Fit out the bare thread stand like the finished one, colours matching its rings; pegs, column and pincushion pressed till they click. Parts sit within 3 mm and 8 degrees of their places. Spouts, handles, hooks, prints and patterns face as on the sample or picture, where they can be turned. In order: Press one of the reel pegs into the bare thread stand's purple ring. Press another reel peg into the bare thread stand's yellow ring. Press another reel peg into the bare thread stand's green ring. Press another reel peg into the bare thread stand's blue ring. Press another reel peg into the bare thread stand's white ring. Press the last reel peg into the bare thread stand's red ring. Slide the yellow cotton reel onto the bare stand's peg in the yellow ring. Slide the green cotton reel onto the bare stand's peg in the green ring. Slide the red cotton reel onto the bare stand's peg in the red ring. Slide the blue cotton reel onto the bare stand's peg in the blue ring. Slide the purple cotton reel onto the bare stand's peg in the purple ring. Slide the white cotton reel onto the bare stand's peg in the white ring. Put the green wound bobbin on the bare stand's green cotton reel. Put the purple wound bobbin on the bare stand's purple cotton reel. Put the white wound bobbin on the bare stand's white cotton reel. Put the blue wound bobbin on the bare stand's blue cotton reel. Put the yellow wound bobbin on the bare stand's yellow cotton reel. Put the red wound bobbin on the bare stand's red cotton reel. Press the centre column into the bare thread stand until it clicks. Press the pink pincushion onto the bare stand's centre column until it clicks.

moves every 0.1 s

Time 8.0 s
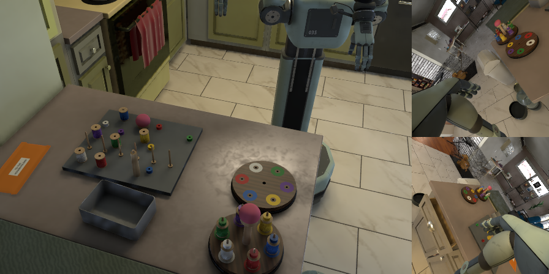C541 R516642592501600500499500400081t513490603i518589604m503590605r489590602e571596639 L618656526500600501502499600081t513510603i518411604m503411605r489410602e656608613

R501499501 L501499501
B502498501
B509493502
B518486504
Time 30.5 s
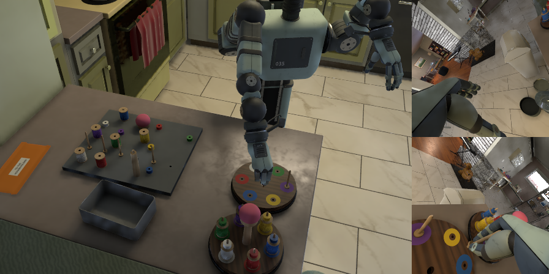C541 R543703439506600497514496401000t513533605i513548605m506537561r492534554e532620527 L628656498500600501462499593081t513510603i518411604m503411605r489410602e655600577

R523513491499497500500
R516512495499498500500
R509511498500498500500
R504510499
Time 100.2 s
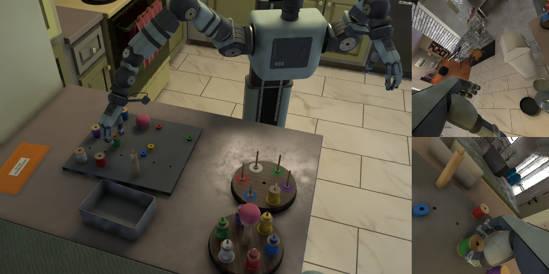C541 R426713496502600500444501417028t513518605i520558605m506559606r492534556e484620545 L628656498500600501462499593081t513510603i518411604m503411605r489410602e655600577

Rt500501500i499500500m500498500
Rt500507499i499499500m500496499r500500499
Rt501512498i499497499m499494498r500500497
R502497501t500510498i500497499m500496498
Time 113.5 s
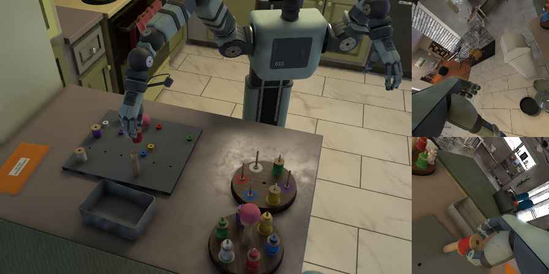C541 R454680468500600501471501404026t512520604i520559605m505558605r492535548e493610550 L628656498500600501462499593081t513510603i518411604m503411605r489410602e655600577

R551490493500492499500
R552492493500492499500
R552494493500492500500
R551495493500492500500
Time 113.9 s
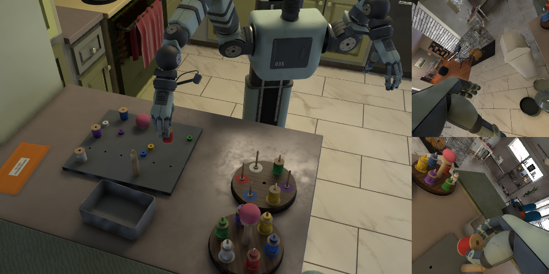C541 R476678464500600501483501402026t512520604i520559605m505558605r492535548e503605551 L628656498500600501462499593081t513510603i518411604m503411605r489410602e655600577

R551496493500491500500
R551498494500492500500
R551500493499492499500
R553502493500492499500
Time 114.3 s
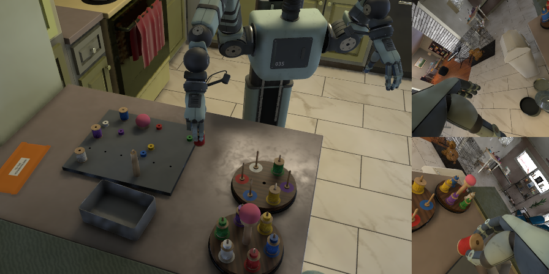C541 R496677461500600500494500400026t512520604i520559605m505558605r492535548e512603551 L628656498500600501462499593081t513510603i518411604m503411605r489410602e655600577

R551503493500493500500
R548503494500494500500
R543504495500495500500
R536505496500496500500
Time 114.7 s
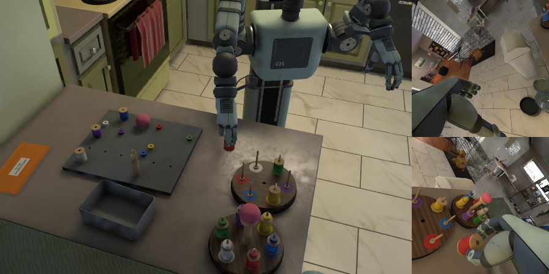C541 R519680458500600501504501400026t512520604i520559605m505558605r492535548e522603548 L628656498500600501462499593081t513510603i518411604m503411605r489410602e655600577

R528505496500497499500
R521505497499498499500
R514505499499498500500
R508506500
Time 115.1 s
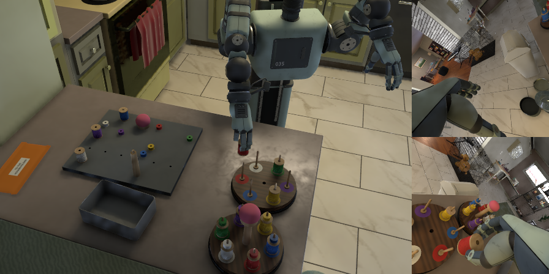C541 R528682457500600501507501400026t512520604i520559605m505558605r492535548e526604546 L628656498500600501462499593081t513510603i518411604m503411605r489410602e655600577

R503506501
R500504501
hold
hold
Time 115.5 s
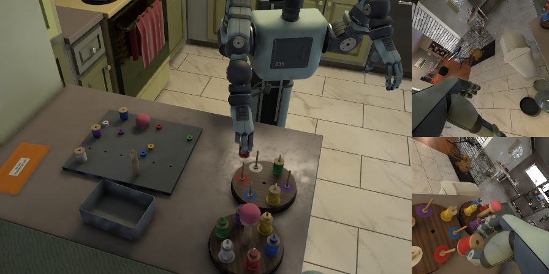C541 R528684456500600500507500400026t512520604i520559605m505558605r492535548e526605546 L628656498500600501462499593081t513510603i518411604m503411605r489410602e655600577

R501507502500500501500
R501514502
R501516501500500501500
R500514501
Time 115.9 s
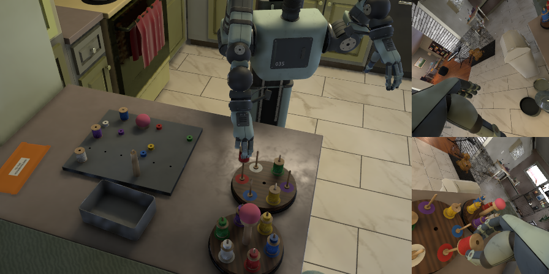C541 R529690457499600501507501400026t512520604i520559605m505558605r492535548e527606543 L628656498500600501462499593081t513510603i518411604m503411605r489410602e655600577

R500512502
R500511502
R500518501
R499525501
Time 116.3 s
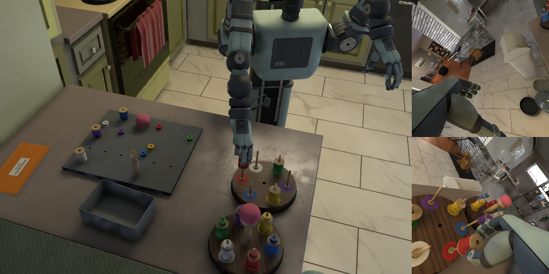C541 R529696457499600501507501400026t512520604i520559605m505558605r492535548e527608540 L628656498500600501462499593081t513510603i518411604m503411605r489410602e655600577

R499529501
R500530501
R500521501
R500511501t501505499i500497500r500501500
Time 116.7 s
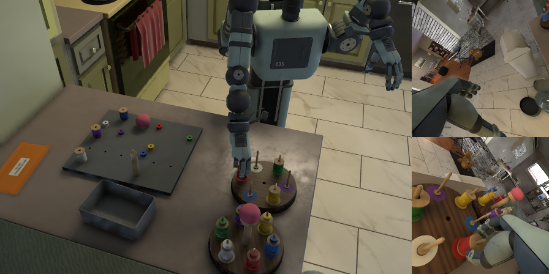C541 R528708456499600501507501400026t512520604i520559605m505558605r492535548e527613534 L628656498500600501462499593081t513510603i518411604m503411605r489410602e655600577

R500504502t500502500i500499500m500499500
R500501502t500499500i500501500m500501500r500499500
Rr500499500
Rt500499500i500501500m500501500
